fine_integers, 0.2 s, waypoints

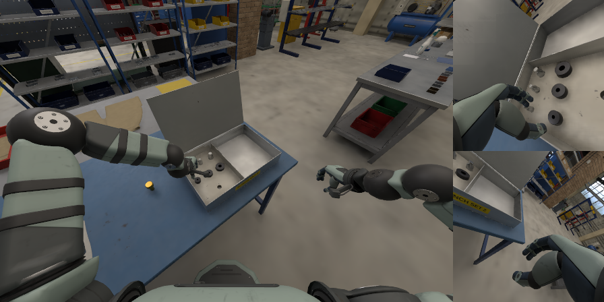R 401 -349 199, 1 0 -100, 100 -1 1, 31, tips 12 17 105, 20 61 105, 6 61 105, -8 34 55. L 510 144 110, 0 0 -100, -100 -5 0, 44, tips 13 -11 105, 20 -68 105, 5 -68 105, -8 -34 55. Base. Head 0 49. Camera 132 -2 685, 66 0 -75, 0 -100 0
40078,-34898,19937,22236,22110,93,3143,1207,1699,10465,1989,6106,10497,570,6098,10546,-838,3397,5525,51038,14406,11031,-22737,21630,-51,4408,1266,-1108,10454,2011,-6774,10526,492,-6778,10548,-821,-3378,5546,0,0,0,11,8493

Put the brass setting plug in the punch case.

40098,-34853,19943,22230,22104,61,3128,1227,1700,10466,1986,6112,10495,573,6101,10547,-837,3396,5535,50504,19044,12646,-23187,21132,-8,4461,1274,-1094,10454,2008,-6797,10527,488,-6792,10546,-820,-3378,5557,-2,0,0,7,8490
